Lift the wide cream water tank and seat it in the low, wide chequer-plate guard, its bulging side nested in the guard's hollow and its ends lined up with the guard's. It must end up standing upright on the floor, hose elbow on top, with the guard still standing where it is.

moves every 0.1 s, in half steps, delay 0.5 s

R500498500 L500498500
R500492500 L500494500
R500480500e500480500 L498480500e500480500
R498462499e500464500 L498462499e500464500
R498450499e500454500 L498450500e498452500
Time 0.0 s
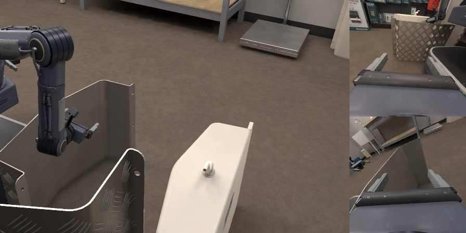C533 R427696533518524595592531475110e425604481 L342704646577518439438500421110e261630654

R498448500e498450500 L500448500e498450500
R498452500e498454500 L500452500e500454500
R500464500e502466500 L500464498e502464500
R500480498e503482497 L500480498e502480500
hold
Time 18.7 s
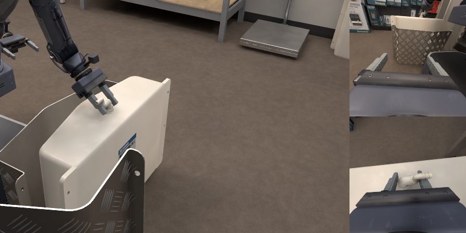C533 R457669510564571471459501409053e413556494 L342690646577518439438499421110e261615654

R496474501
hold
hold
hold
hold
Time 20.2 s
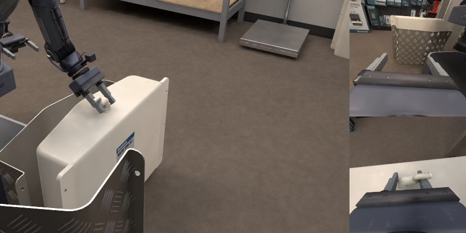C533 R454669511565571471458501409053e413557494 L342690646577518439438499421110e261615654

R440494525e534546512
R446494522e536564505
R451492520e537572499
R457494517e532570506
R463494515e527554516
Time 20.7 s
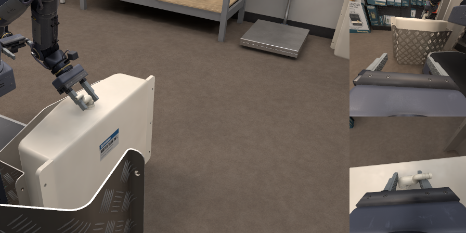C533 R438672519564572471458501409053e421564496 L342690646577518439438499421110e261615654

R468492512e519542520
R474488511e514528517
R481486507e507512513
R486484503e501500506
R488488503e500500502
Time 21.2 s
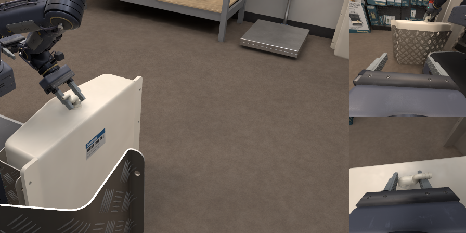C533 R425676524564571471458501409053e433588499 L342690646577518439438499421110e261615654

R490492500504502499500e500502500
R492494500e500504498
R492494500e500504498
R491496498e499504496
R491494496
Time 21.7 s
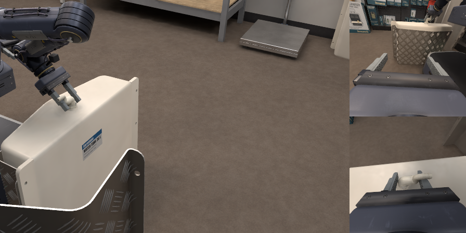C533 R422679526565570471458501409053e436596502 L342690646577518439438499421110e261615654

R491494496
R491496496
R491498498
R493502498
R493504498
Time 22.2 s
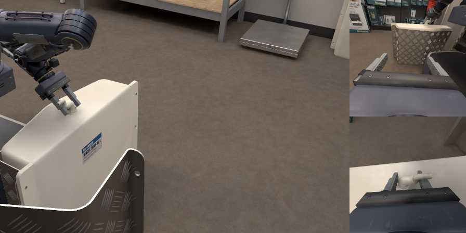C533 R422683525565571471458501409053e437600502 L342690646577518439438499421110e261615654

hold
hold
hold
R493498498
R501512494497502503540
R501510494497502503540
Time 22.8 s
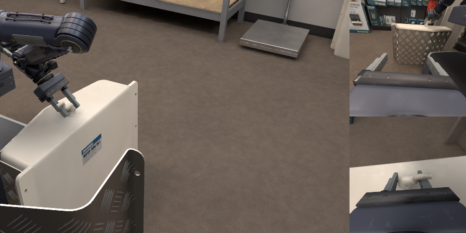C533 R421684525565570472458503409053e437603501 L342690646577518439438499421110e261615654

R499510494499502502540
R499510494499502502540
R499506496499500502540
R498500499499500502536
hold
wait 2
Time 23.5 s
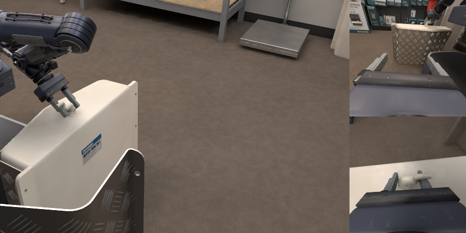C533 R422685524565570471457502410067e437604501 L342690647577518439438499421110e261615654

hold
hold
R499488496500502500500
R500476492500504500500
R501458485500508500500
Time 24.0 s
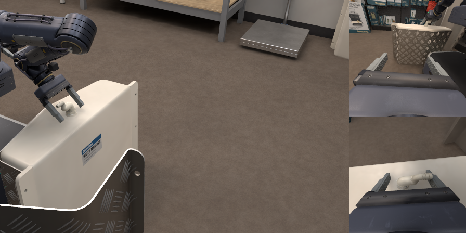C533 R422685524564571470457501410105e437603501 L342690646577518439438499421110e261615654

R504444484500512500500
R507428488500516500500e467400483
R511420495498518500500e456384490
R516420504498520500500e447378503
R520422516500520500500e441382510
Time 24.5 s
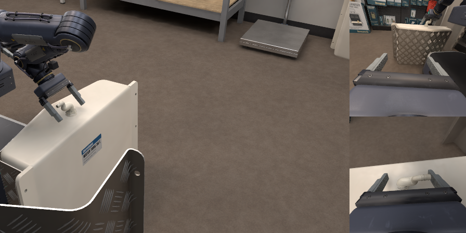C533 R422683523564571469456501410110e436600501 L342690647577518439438499421110e261615654

R521426526500518500500e442400516
R520430530500518500500e449420519
R515450527500514500500
R510470516500508500500
R504486507500504500500
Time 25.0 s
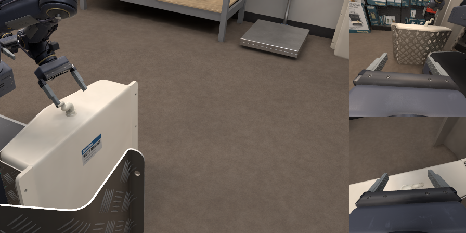C533 R424665522558570460443500418110e427574498 L342690646577518439438499421110e261615654

hold
hold
hold
hold
hold
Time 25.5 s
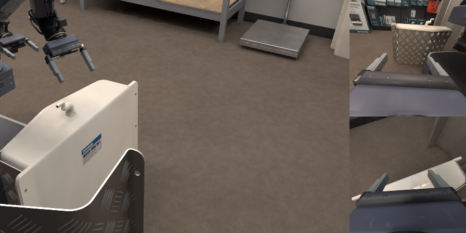C533 R429650529552571452433500426110e416555502 L342690647577518439438499421110e261615654

R500502498
hold
hold
hold
hold
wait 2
